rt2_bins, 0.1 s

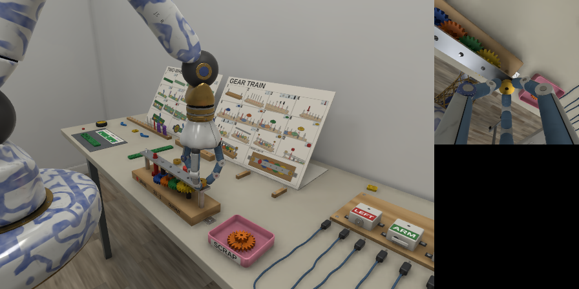R 422 -107 99, -1 0 -100, 11 -99 0, 21, tips 0 -19 146, 17 9 146, -16 9 146. Base. Camera 65 -558 415, 62 69 -37, 74 -67 1

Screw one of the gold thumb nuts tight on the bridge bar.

0 128 128 128 128 128 86 243 128 128 128 128 128 128 128 128 128 128 128 128
